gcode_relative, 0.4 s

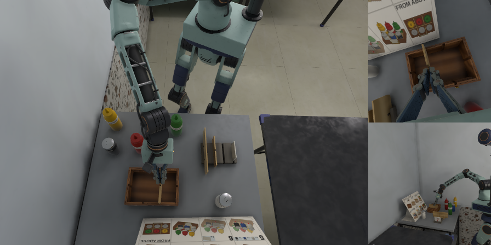R 670 80 96, 38 18 -91, 42 -91 0, 4. Base. Camera 759 194 872, -39 -16 -91, -43 90 3

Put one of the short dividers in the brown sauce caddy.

G91 G1 X0.0 Y0.2 Z-10.6 A0.0 B0.0 C0.0 S0.0
